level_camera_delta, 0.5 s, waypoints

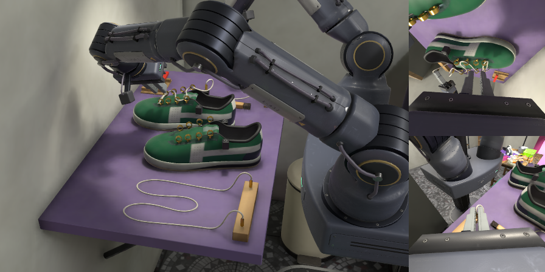R 160 556 1190, 40 48 -78, -87 -7 -49, 5. L -113 519 1038, 35 73 58, -93 21 30, 13. Base. Camera 645, 0 54 84, 100 0 0

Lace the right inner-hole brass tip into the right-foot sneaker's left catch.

R410470520528418547495 L500500499 B501499500
